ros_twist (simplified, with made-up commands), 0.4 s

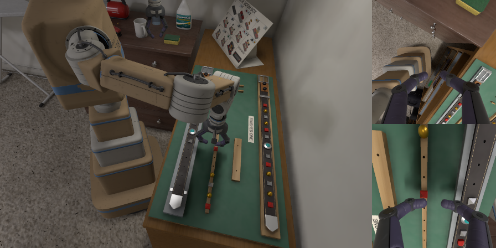R 383 -378 49, 0 1 -100, -87 49 1, 25, tips 0 -21 130, 0 21 130. L 309 235 213, 0 0 -100, 100 1 0, 25, tips 0 21 146, 0 -20 147. Base. Camera 102 -813 757, 23 61 -76, 95 -31 4

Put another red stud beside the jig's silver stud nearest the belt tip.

right_twist: {linear: {x: 0.040, y: -0.029, z: -0.064}, angular: {x: 0.00, y: 0.00, z: 0.00}}
right_gripper: {position: 0.025}
right_thumb: {thumb_x: 0.000, thumb_y: 0.000, thumb_z: 0.000}
right_index: {index_x: 0.000, index_y: 0.000, index_z: 0.000}
left_twist: {linear: {x: 0.000, y: 0.000, z: 0.000}, angular: {x: 0.00, y: 0.00, z: 0.00}}
left_gripper: {position: 0.025}
left_thumb: {thumb_x: 0.000, thumb_y: 0.000, thumb_z: 0.000}
left_index: {index_x: 0.000, index_y: 0.000, index_z: 0.000}
cmd_vel: {linear: {x: 0.000, y: 0.000}, angular: {z: 0.000}}
